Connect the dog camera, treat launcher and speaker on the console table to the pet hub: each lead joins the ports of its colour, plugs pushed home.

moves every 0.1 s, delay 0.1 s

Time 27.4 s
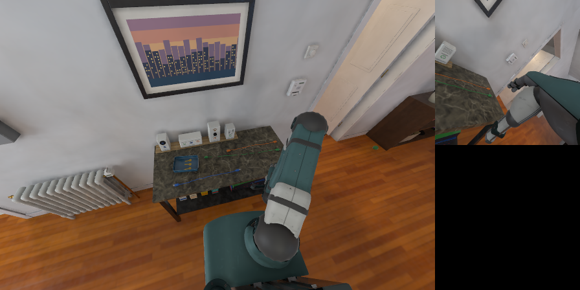C550 R575697357518588544541452578096t515488623i521606624m504606625e570581337 E493551

hold
E508499
E528498
E557496
E590494
E620492
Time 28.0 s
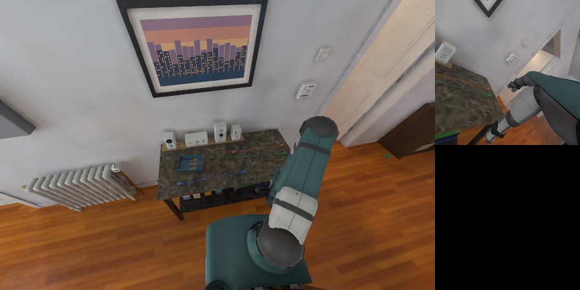C550 R586697349522588542548452574096t515488623i521606624m504606625e579581329 E499550

E643490
E657489
E661489
E656490
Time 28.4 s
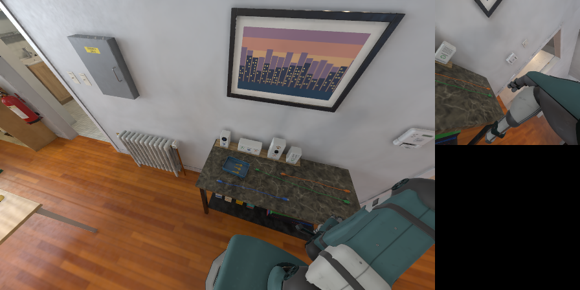C548 R638698273543588521582452531096t515488623i521606624m504606625e621582261 E535548

E640491
E616492
E584494
E549497
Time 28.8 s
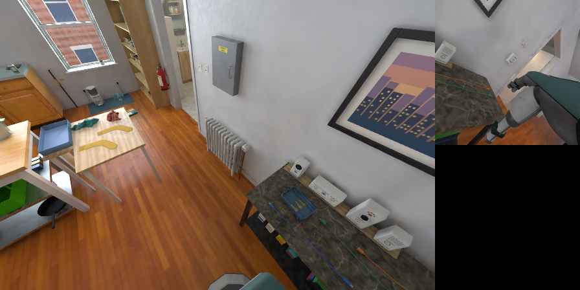C545 R639699188548588494586452481096t515488623i521606624m504606625e618583188 E568545

hold
hold
hold
hold
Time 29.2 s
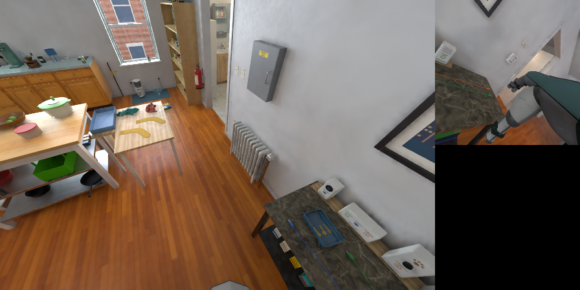C545 R633699172547588489583452471096t515488623i521606624m504606625e612583174 E575545

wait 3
Ri499500500m500492500
Ri497500500m500470494
Ri495500500m501447474
Ri495500500m502450454
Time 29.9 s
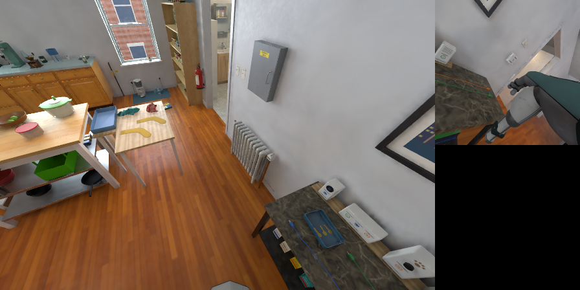C545 R633699172546588488583452471092t515488623i519606624m504584622e612583173 E575545

Rm502471458
Rm501491476
hold
Rm500500497
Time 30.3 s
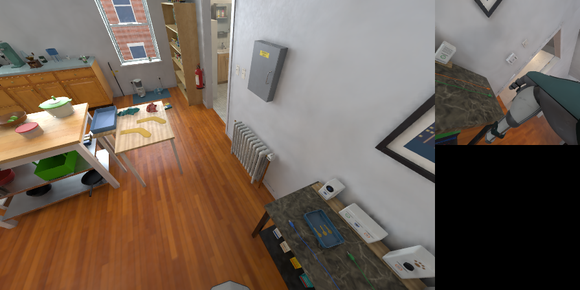C545 R633699172546588488583452471072t515488623i515605624m506544575e612583173 E575545

Rt500501501i500498501m500500499
R502500508501498500500t500512502i500483502
R506501519503496500500t500512501
R508503534506493500500t500513501i500488500
R507504546508490500500i500491499
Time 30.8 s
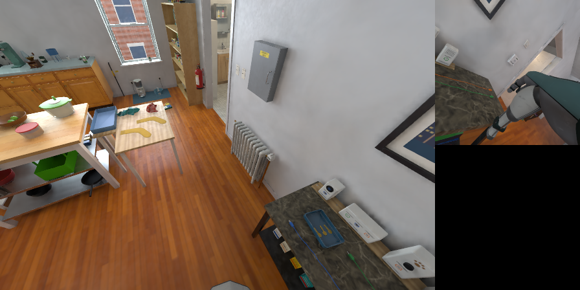C545 R634699177547588493584453473054t515497625i515589626m506544575e613583179 E575545

R504504553509489501500i500490500
R500503554509489501500t500503498i500488500
R497503555509489502500t500508499i500489500
R496504556509488502500t500510500i500495500
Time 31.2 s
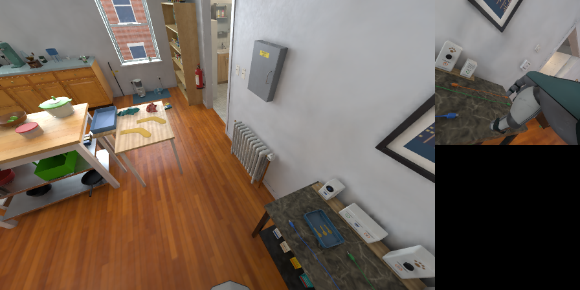C545 R635701196546588508588456479042t515504625i515579626m506544575e616584191 E575545

R494504556509488503500t500511500i500496500
R491504555509488503500t500511500
R487503554508489504500t500499500
R484504553508489504500t501513497i502484496m500500498
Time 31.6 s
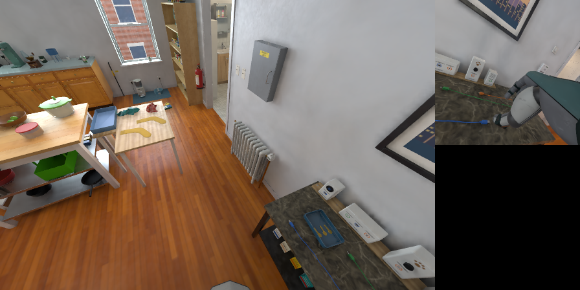C545 R632703221539588528592463490024t515518625i515572626m506544574e614585214 E575545

R481504553508489505500t500504500i500499500m500500499
R478504552508489505500t501515497i501489497m500500499
R475503550507489505500t499498501i498508502m500500501
R472504548507489506500i499506501
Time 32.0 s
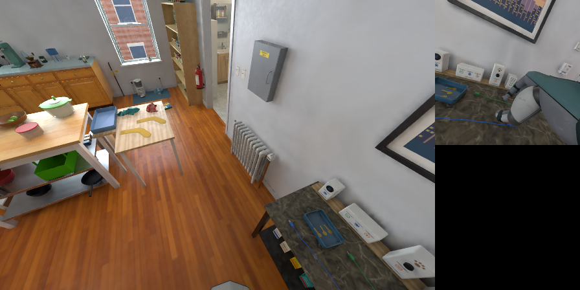C545 R623704243527586543595470502010t516528623i516563624m506544573e609586231 E575545

R469504547506489506500
R467504546506488506500i500503500
R467503546505488506500
R468503546504488506500
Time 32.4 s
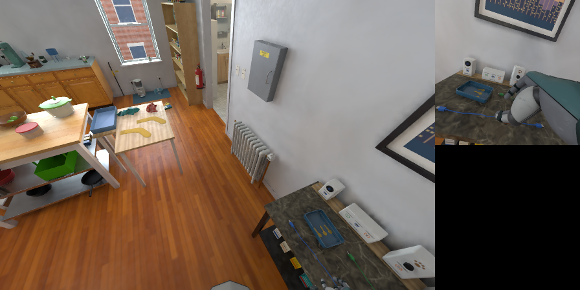C545 R612706260514584552596476513020t515522624i515571625m506544574e602587243 E575545

R469502547503488505500
R469502548503488505500
R470502548503488505500
R470502548502489505500
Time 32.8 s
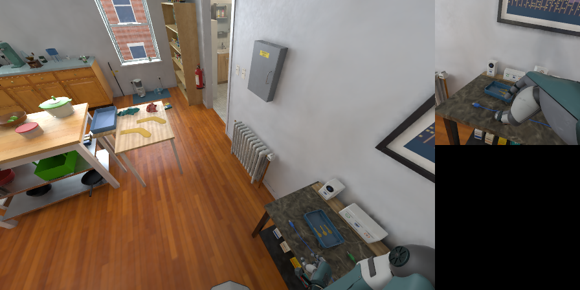C545 R597707282496582558594483530020t515522624i515571625m506544574e586585258 E575545

R470502548502489505500
R471502549502490505500
R473502549501491505500
R475502550501493506500
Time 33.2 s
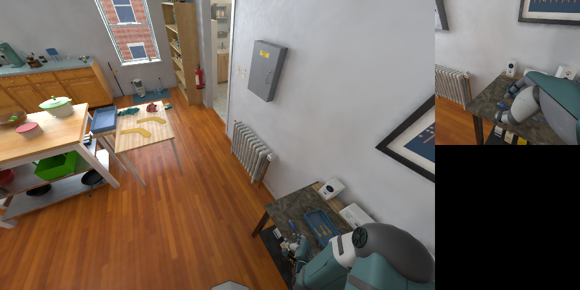C545 R585708302482579558589489543020t515522624i515571625m506544574e573584266 E575545

R477503551501495507500
R479503552501496507500
R482503547501497506500
R485502539501498505500
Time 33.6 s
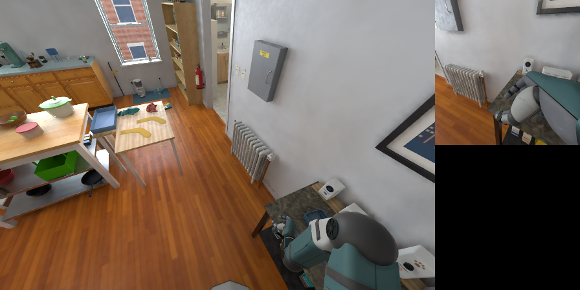C545 R576709320471577557587496549020t515522624i515571625m506544574e566584269 E575545

R491501525500499504500
R496500510
hold
hold
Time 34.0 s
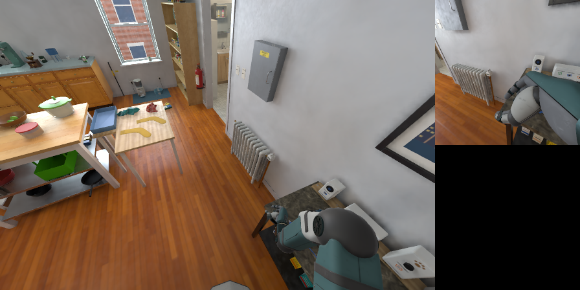C545 R571710332466575557586500551020t515522624i515571625m506544574e562586271 E575545

hold
hold
R500499500
Re500500499
Re499501498
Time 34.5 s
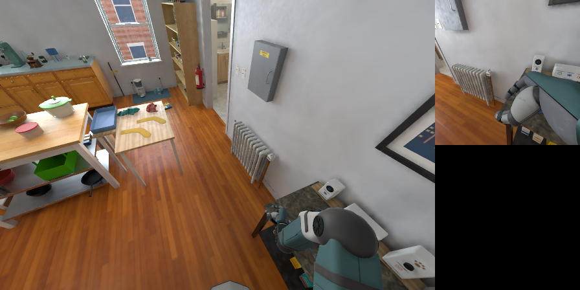C545 R571710332466575557586500551020t515522624i515571625m506544574e562585271 E575545

Re499501497
Re499501496
Re499501496
Re498501495
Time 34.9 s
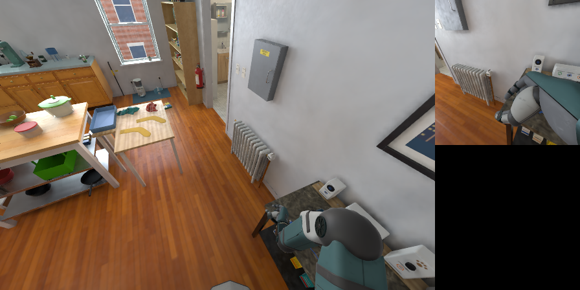C545 R571707331466575557586500551020t515522624i515571625m506544574e561583270 E575545

Re498501494
Re498501493
Re498501493
R500499500e497501492
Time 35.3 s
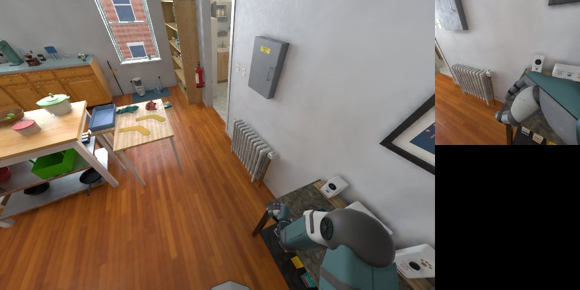C545 R571701331466575557586500551020t515522624i515571625m506544574e560577267 E575545

Re497502491
Re496503490
Re496503489
Re496503488
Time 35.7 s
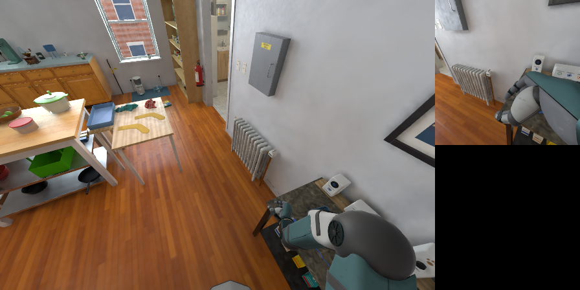C545 R571694332466575557586500551020t515522624i515571625m506544574e559571264 E575545

Re496504488
Re496504487
Re495504487
Re495505486
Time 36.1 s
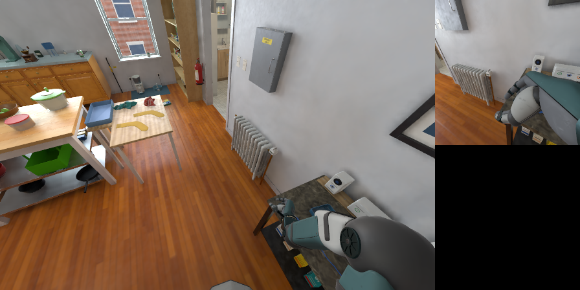C545 R571684331466575557586500551020t515522624i515571625m506544574e557563258 E575545

Re495505486
Re495506486
Re495506486
Re495507485
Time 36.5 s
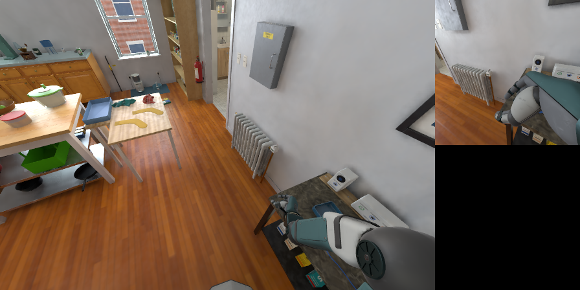C545 R571676331466575557586500551020t515522624i515571625m506544574e556557253 E575545

Re495507485
Re495508485
Re495508485
Re495509485
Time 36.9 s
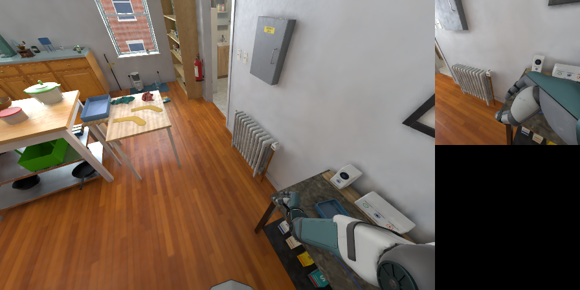C545 R571668331466575557586500551020t515522624i515571625m506544574e554552247 E575545

Re495509485
Re495510485
Re495510484
Re495511484
